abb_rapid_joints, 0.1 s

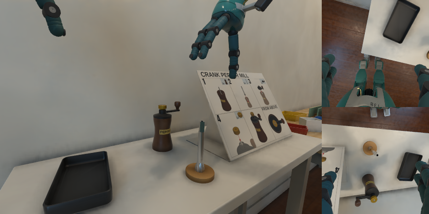R joints 78 108 -53 104 -56 93 116, 362 -410 269, 5 25 -97, 7 97 25, 126, tips 0 -75 146, 12 74 147, -12 74 147. L joints 118 31 -68 76 -71 103 -16, 438 -33 306, 0 0 -100, 0 -100 0, 126, tips 0 75 145, 12 -74 147, -12 -74 147. Torso joints 479. Base. Camera 177 -62 230, 73 -66 -17, -67 -74 0
T_ROB_R: MoveAbsJ [78.3,108.4,-53.0,104.1,-56.3,92.6,116.1], vmax, fine, tool0;
T_ROB_R: g_MoveTo 126.1;
T_ROB_R: Set_thumb [0.0,-74.9,145.6];
T_ROB_R: Set_index [11.5,73.6,146.7];
T_ROB_R: Set_middle [-11.5,73.6,146.7];
T_ROB_L: MoveAbsJ [118.3,31.0,-68.2,75.5,-70.8,103.4,-16.2], vmax, fine, tool0;
T_ROB_L: g_MoveTo 126.1;
T_ROB_L: Set_thumb [0.0,75.1,145.4];
T_ROB_L: Set_index [11.5,-74.0,146.6];
T_ROB_L: Set_middle [-11.5,-74.0,146.6];
Set_torso [478.7];
Set_base [0.0,0.0,0.0];

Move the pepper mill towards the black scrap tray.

T_ROB_R: MoveAbsJ [94.7,103.9,-69.7,104.5,-60.1,92.6,116.9], vmax, fine, tool0;
T_ROB_L: MoveAbsJ [118.2,31.1,-68.2,75.6,-70.8,103.3,-16.2], vmax, fine, tool0;
Set_base [0.0,0.1,0.0];
